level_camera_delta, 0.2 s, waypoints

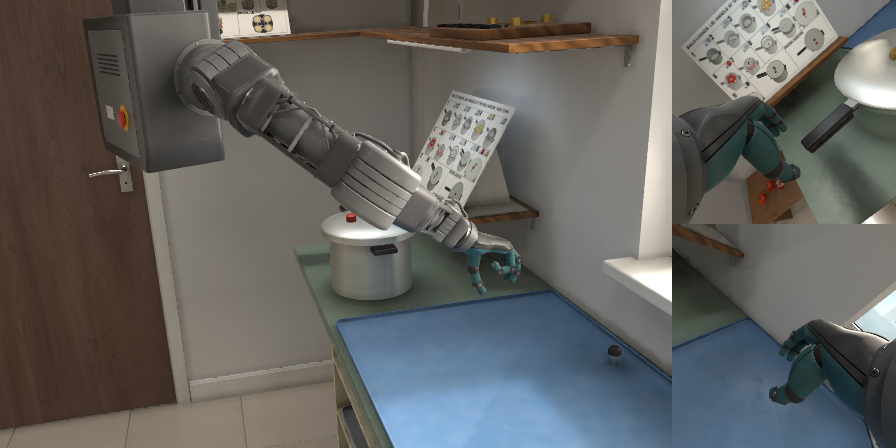R 297 552 1270, 21 98 6, 89 -22 39, 53, tips 15 13 124, 24 82 125, 6 81 125, -10 40 66. L -36 443 1866, 1 100 1, -100 1 -4, 60, tips 15 -9 124, 21 -84 125, 4 -84 125, -12 -85 122. Base. Camera 687, -2 31 95, 100 6 0

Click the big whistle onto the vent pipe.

R530520460500501499501t500500500i500500500r500500500 L500500500500500500499t500500500i500499500m500500500r500500499 B500500500
